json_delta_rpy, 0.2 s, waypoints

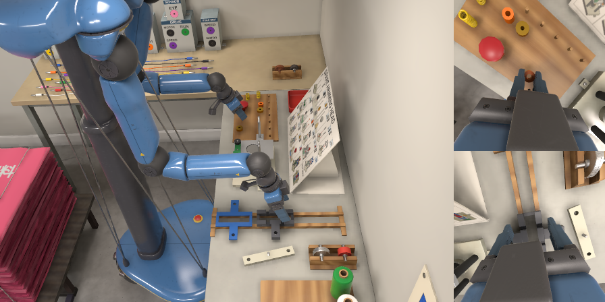R 492 -233 76, 34 0 -94, 0 -100 0, 74. L 335 280 57, 37 20 -91, 47 -88 0, 21. Base. Camera 453 -1087 1175, -10 71 -69, 99 6 -9

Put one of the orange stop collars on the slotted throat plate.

{"left": {"position": {"x": 7.6, "y": -28.8, "z": 33.9}, "rotation": {"roll": 0.0, "pitch": 0.0, "yaw": -4.1}, "grip": 0.12}, "base": {"forward": 0.2, "left": 0.0, "turn_left": 0.0}}
